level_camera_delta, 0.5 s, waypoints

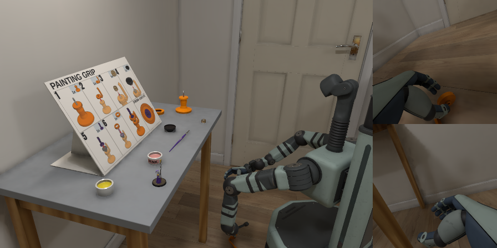R 259 951 1379, -58 42 -70, -77 1 64, 48, tips 13 9 105, 18 70 106, 3 70 105, -10 70 102. L 267 1215 1226, 38 91 19, 46 -1 -89, 32, tips 13 -17 105, 20 -61 105, 5 -61 105, -9 -33 56. Base. Camera 1258, 0 40 92, 100 0 0

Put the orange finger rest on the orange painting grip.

R500500500500500500501t500500500i500500500m500500500r500500500 L503507502500500500491t500495500i500505500m500505500r500500500 B500500500
